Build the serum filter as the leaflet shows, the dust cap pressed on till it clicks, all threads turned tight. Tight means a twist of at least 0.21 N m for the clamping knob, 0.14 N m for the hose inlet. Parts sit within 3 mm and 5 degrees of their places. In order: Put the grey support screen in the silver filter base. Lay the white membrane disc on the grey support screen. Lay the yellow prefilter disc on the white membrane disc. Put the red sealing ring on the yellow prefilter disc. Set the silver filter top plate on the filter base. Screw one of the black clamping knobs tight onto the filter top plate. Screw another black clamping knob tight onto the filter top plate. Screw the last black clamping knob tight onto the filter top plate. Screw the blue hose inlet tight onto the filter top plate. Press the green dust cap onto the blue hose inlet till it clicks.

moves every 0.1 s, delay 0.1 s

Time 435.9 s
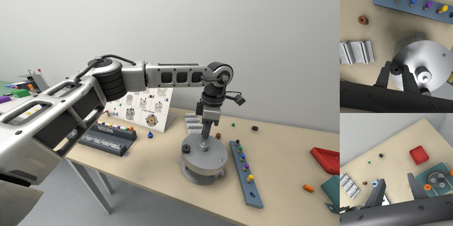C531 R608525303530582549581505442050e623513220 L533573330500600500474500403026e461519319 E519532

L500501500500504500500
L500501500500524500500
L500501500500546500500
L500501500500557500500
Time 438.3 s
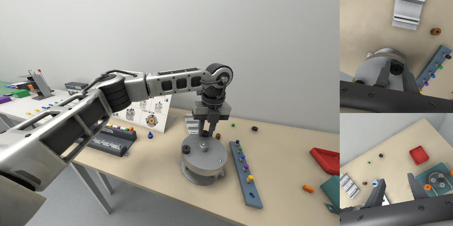C531 R608526303530582549581505442050e623513220 L533574330500600500599500487026e462528320 E519532

L499501500500558499500
L499501500500558499500
L500501500500555499500
L500501500500535500500
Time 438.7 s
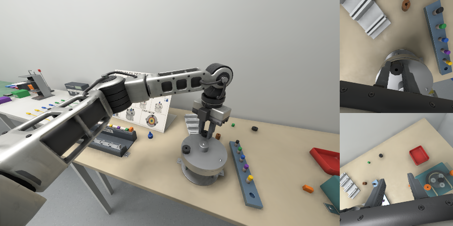C531 R608526303530582549581505442050e623513220 L533574330500600500555500417026e462529320 E519532

L500501500500513500500
hold
hold
L499501500500500500510
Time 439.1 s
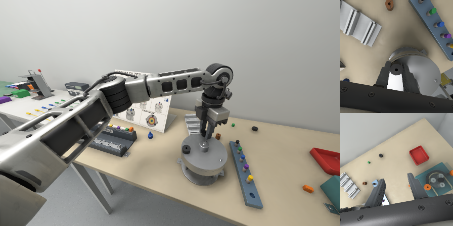C531 R608525303530582549581505442050e623513220 L533574330500600500536500407026e462529320 E519532

hold
L500501500
hold
L500500500500496500500
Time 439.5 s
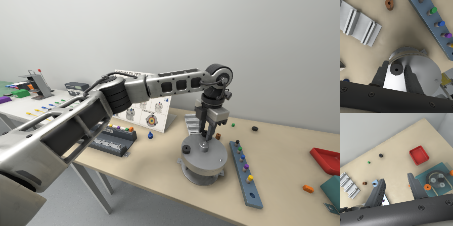C531 R608525303530582549581505442050e623513220 L533575330500600500536500407036e462529320 E519532

L500499500500475500500
L500499500500454500500
L501499500500444500500
L500500500500441500500
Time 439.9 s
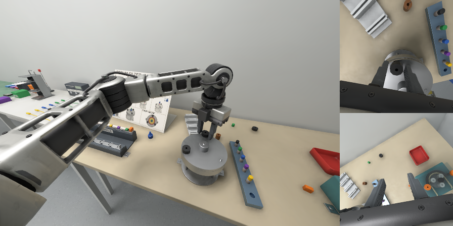C531 R608525303530582549581505442050e623513220 L533574330500600500573500432036e462529320 E519532

L500500500500441500500e500496500
L500500500499441500500
L500500500499441500500
L500500500500441500500
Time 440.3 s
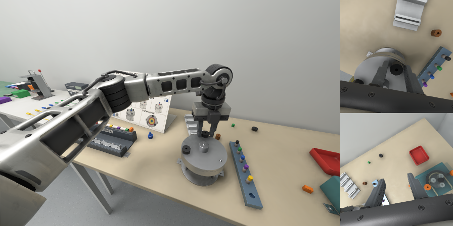C531 R608526303530582549581505442050e623513220 L533575330500600499599500512036e462528320 E519532

L500500500500441500500
L500500500500441500500
L500500500500441501500
L500500500500441501500e501495499
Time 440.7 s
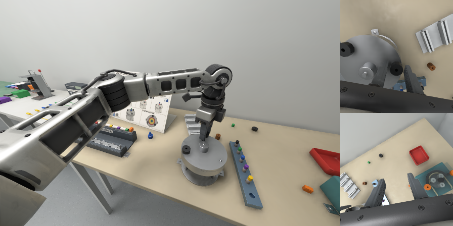C531 R608526303530582549581505442050e623513220 L533575330500600500554500584036e461528320 E519532

L500500500500441500500
L500500500500442500500
L500500500500442500500
L500500500500441500500
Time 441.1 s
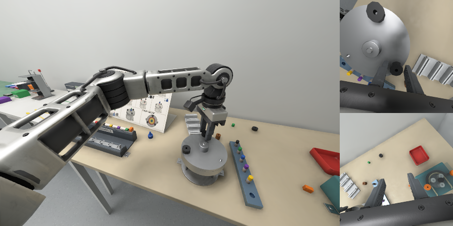C531 R608526303530582549581505442050e623513220 L533575330500600500471500596036e461526320 E519532

L500500500499441500500
L500500500499441500500e500494499
L500500500500441501500
L500500500500441501500
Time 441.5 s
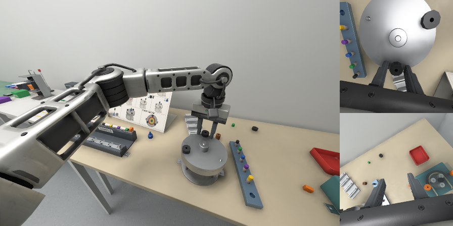C531 R608525303530582549581505442050e623513220 L533574330500600500408500540036e461524320 E519532

L500500500500441500500
L500500500500441500500
L500499500500442500500
L500500500500442501500
